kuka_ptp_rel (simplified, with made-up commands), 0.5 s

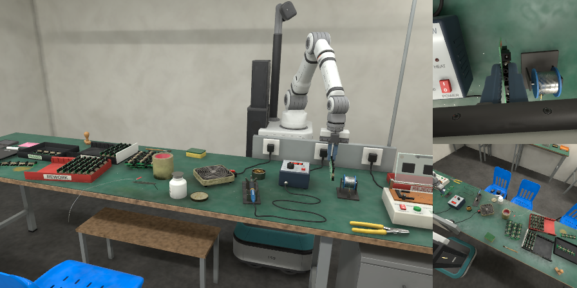R joints 71 35 101 0 44 21, 237 -516 129, 0 0 -100, 100 -3 0, 8. Torso joints 466. Base. Camera 103 -1832 569, -26 92 -30, 96 27 0

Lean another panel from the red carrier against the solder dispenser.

PTP_REL {A1 -0.16, A2 1.99, A3 -0.10, A4 -0.01, A5 -1.89, A6 0.18}
GRIP(0.3)
